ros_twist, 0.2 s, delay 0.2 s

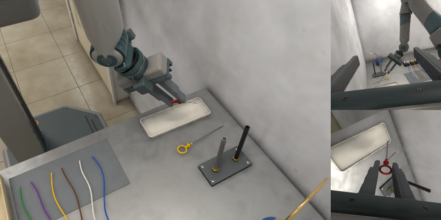R 348 -562 150, 58 -12 -81, 65 -54 54, 28. L 428 -107 521, -22 -97 -9, -97 22 4, 128. Camera 60 -1010 727, 32 56 -76, 87 -48 1

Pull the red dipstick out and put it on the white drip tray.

right_twist: {linear: {x: -0.020, y: 0.041, z: -0.061}, angular: {x: 0.53, y: -0.34, z: -0.36}}
right_gripper: {position: 0.000}
left_twist: {linear: {x: 0.000, y: 0.000, z: 0.000}, angular: {x: 0.00, y: 0.00, z: 0.00}}
left_gripper: {position: 0.128}
